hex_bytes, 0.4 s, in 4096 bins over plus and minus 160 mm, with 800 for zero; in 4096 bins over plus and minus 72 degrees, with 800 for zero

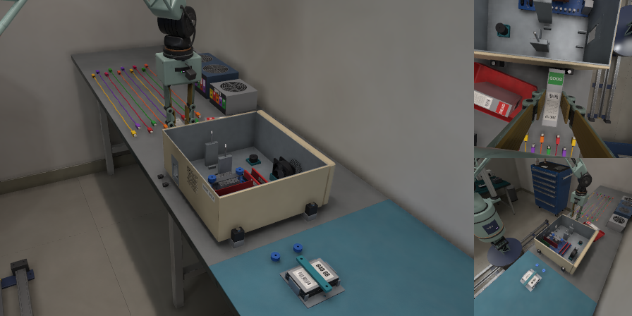R -157 607 1178, 0 100 0, -89 0 -46, 38. Base. Camera 1512, 2 52 85, 100 -5 0

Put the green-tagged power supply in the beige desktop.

7B7802373800800800D6A800800800
